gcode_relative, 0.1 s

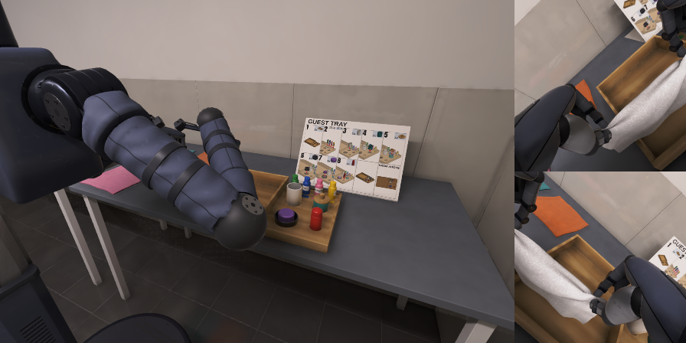R 428 -231 200, 10 9 -99, 95 27 12, 0, tips 16 38 123, 16 55 125, 7 45 63, -10 43 56, -22 42 51. L 416 -52 200, 11 -8 -99, -98 14 -12, 0, tips 16 -35 124, 17 -51 125, 7 -45 63, -11 -43 56, -22 -42 51. Base. Camera -175 -688 534, 79 43 -43, 47 -88 -2

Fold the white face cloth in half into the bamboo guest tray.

T1 G91 G1 X-4.6 Y-16.6 Z-0.2
T2 G91 G1 X-3.5 Y-16.7 Z0.1 A-0.2 B-0.3 C-0.4 S0.0
